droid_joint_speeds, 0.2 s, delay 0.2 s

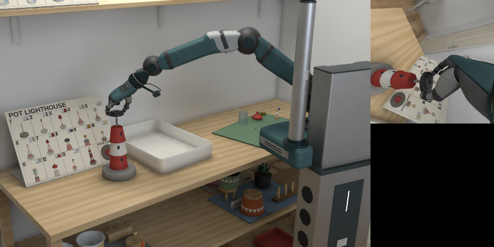R joints -64 44 67 21 -46, 406 674 270, 52 8 -85, -15 99 0, 35, tips 15 12 124, 15 79 125, 7 44 63. Torso joints 610. Base. Camera -1275 1140 833, 86 -39 -33, -41 -91 0

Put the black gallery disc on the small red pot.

[0.00, 0.01, 0.00, -0.01, 0.00, 0.79, 0.000, 0.000, 0.000, 0.000, 0.000, 0.000, 0.000, 0.000, 0.000, 0.000, 0.000, 0.000, 0.00]
